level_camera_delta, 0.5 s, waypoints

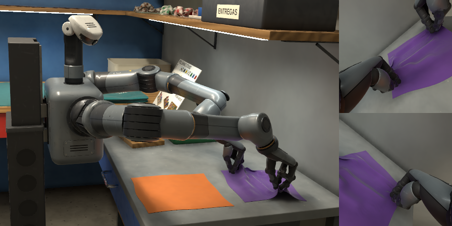R 354 512 1222, 0 100 1, 96 0 29, 0, tips 14 40 122, 23 46 123, 6 54 121, -14 43 56. L 239 533 1387, 0 100 -1, -96 0 -29, 0, tips 13 -46 122, 23 -47 124, 6 -54 124, -14 -43 56. Base. Camera 549, 1 24 97, 100 -5 0

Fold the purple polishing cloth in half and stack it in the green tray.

R500500500500500500501t506526488i499485493m500493496r500499500 L483503492500500500501t507473486i499514494m500513493r500500500 B500500500
